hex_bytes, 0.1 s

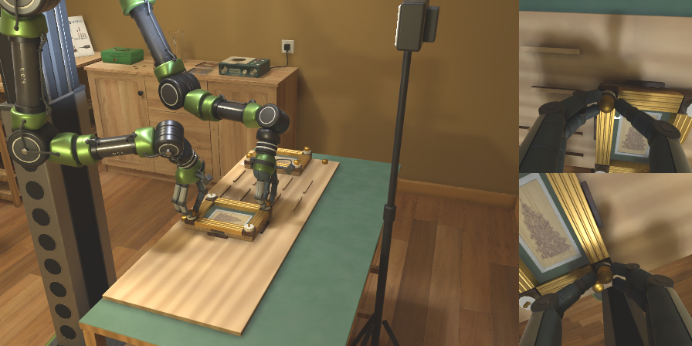R -202 684 1210, -5 100 -6, -62 -8 -78, 18, tips 0 -20 144, 12 15 146, -12 16 146. L 9 685 1262, 2 100 7, -39 7 -92, 17, tips 0 20 145, 12 -13 145, -12 -14 146. Camera 1572, -1 43 90, 100 1 0

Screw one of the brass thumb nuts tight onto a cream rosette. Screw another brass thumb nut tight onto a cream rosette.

800800800804826566DD68008008008008008008008008008048048027FD7D0545E03800800800800800800800800800
